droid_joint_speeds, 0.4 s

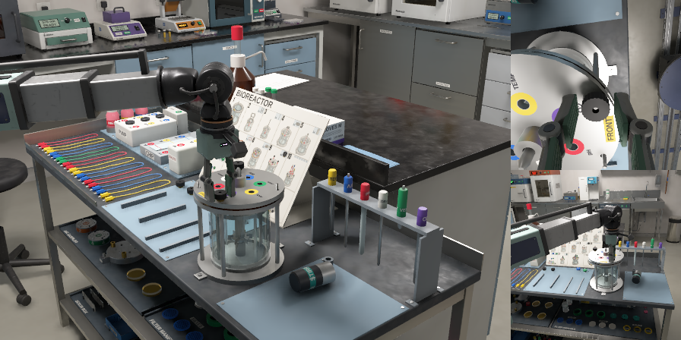R joints 38 94 110 110 0 -95 -123, 587 -414 996, 0 0 -100, -100 9 0, 36. Torso joints 681. Base. Camera -18 -1361 1501, 55 75 -38, 80 -60 -2

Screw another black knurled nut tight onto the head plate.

[0.00, 0.00, 0.000, 0.000, 0.00, 0.00, -0.58, 1.00, 0.000, 0.000, 0.000, 0.000]
